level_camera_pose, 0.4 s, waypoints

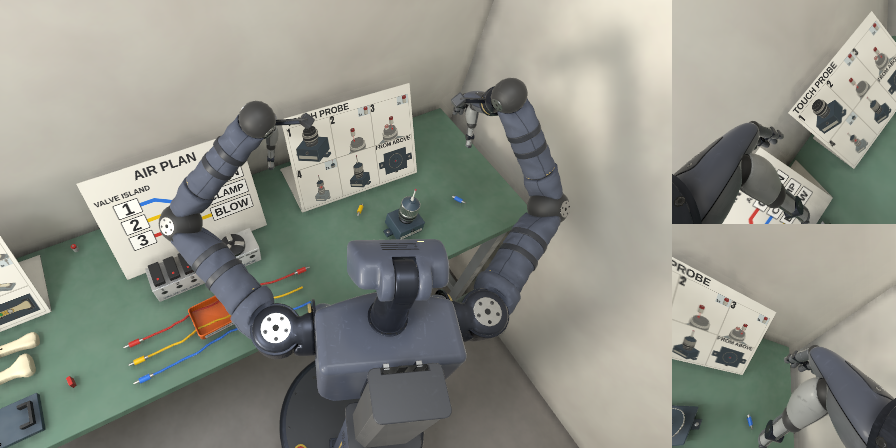R 380 830 852, 0 100 0, -10 0 99, 96, tips 15 -12 123, 21 106 124, 4 106 125, -13 107 122, -28 104 102. L -119 844 768, 0 100 0, 10 0 -99, 96, tips 15 12 123, 21 -106 124, 4 -106 125, -13 -107 122, -28 -104 102. Base. Camera 1170, 5 84 54, 100 -5 0
R595707463500600500490500599096t500500500i500500500m500500500r500500500l500500500 L470711442500600500510500401096t500500500i500500500m500500500r500500500l500500500 B500500500

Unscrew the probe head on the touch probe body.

R594708462500600500497500600086t500511501i500489501m500488500r500488500l500491504 L471711442
